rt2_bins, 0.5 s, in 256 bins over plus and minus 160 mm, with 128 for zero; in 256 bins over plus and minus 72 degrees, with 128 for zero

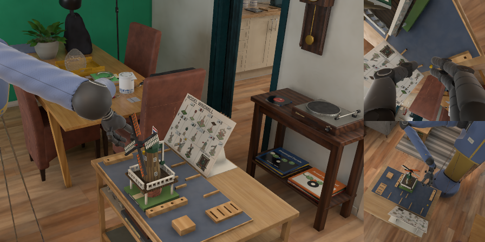R 661 -156 195, 49 18 -85, -78 53 -34, 30, tips 0 -27 177, 15 26 178, -15 26 178. Base. Camera 332 -1804 1126, 30 84 -44, 95 -32 4

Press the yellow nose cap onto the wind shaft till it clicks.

0 181 194 85 120 157 126 204 128 128 128 128 128 128 128 128 128 128 128 128
